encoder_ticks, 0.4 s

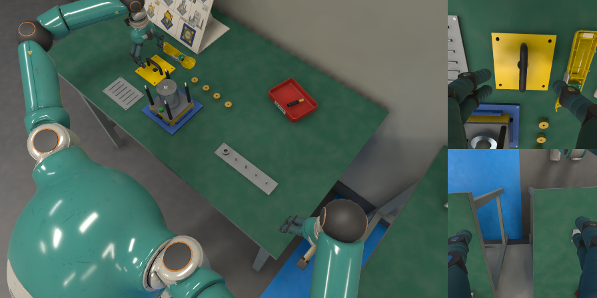R joints 115 127 -55 119 122 -108 -62, 322 -427 203, 1 1 -100, 0 100 1, 126, tips 0 -75 146, 12 74 147, -12 74 147. L joints 130 89 -93 89 -73 89 24, 550 386 85, 0 -1 -100, 100 -3 0, 77, tips 0 48 145, 12 -47 146, -12 -47 146. Torso joints 322. Base. Camera 97 -376 968, 33 31 -89, 65 -76 -2
3357,3492,1427,3405,3439,818,1348,126,0,-75,146,12,74,147,-12,74,147,3523,3064,990,3056,1213,3061,2325,77,0,48,145,12,-47,146,-12,-47,146,322,0,0,2048

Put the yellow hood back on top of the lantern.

3357,3492,1427,3405,3439,817,1348,126,0,-75,146,12,74,147,-12,74,147,3514,3065,989,3057,1208,3050,2323,67,0,39,145,12,-39,147,-12,-38,146,322,0,0,2048
